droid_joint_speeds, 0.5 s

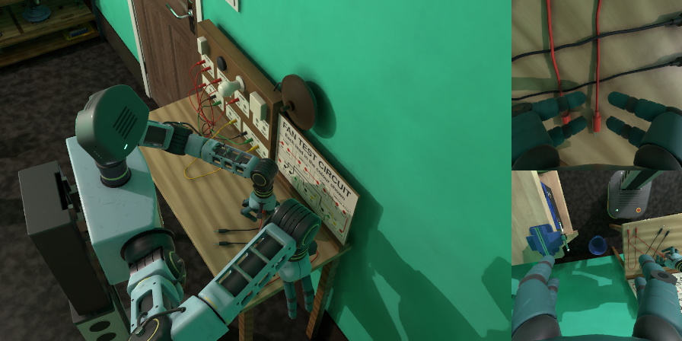R joints 23 126 4 117 -46 98 114, 315 -355 436, 0 0 -100, 0 100 0, 112, tips 19 -66 131, 19 66 131, -19 66 131, -19 -66 131. L joints 41 20 -60 85 49 -91 20, 451 61 16, -5 -7 -100, -85 53 0, 24, tips 19 20 109, 19 -20 109, -19 -20 109, -19 20 109. Torso joints 743. Base. Camera 52 -763 1382, 26 58 -77, 92 -39 2

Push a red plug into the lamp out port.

[0.00, 0.00, 0.00, 0.00, 0.00, 0.00, 0.00, 0.00, 0.000, 0.000, 0.000, 0.000, 0.000, 0.000, 0.000, 0.000, 0.000, 0.000, 0.000, 0.000, -0.03, -0.02, -0.03, -0.10, -0.03, 0.10, -0.06, 0.85, 0.000, -0.008, -0.002, 0.000, 0.010, -0.002, 0.000, 0.010, -0.003, 0.000, -0.010, -0.002, 0.000, 0.000, 0.000, 0.000]
